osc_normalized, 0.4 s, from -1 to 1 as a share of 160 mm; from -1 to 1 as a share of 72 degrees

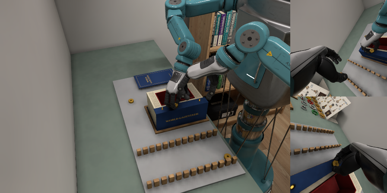R 479 52 128, -1 0 -100, 85 53 -1, 16, tips 14 30 124, 24 63 125, 6 61 125. L 482 229 311, 0 0 -100, -90 43 0, 46, tips 15 -16 124, 24 -77 125, 7 -77 125. Base. Camera 756 698 748, -18 -75 -64, -96 28 -5

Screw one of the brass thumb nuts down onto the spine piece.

[0.002, 0.000, 0.000, -0.002, 0.001, -0.567, 0.96, 0.000, 0.000, 0.000, 0.000, 0.000, 0.000, 0.000, 0.000, 0.000, 0.000, 0.000, 0.000, 0.000, 0.000, 0.000, 0.05, 0.000, 0.000, 0.000, 0.000, 0.000, 0.000, 0.000, 0.000, 0.000, 0.000, 0.000, 0.000]
